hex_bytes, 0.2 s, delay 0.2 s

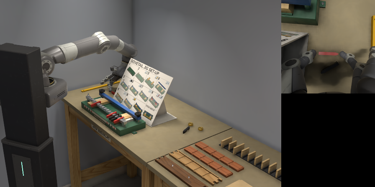R -165 1026 2361, -35 90 -27, -60 0 80, 75, tips 0 -50 176, 30 124 157, 0 48 178, -30 124 157. Base. Camera 1053, 0 40 91, 100 0 0

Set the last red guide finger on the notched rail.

7FD80381080D8027E77FD800800800800800800800800800800800800800800800
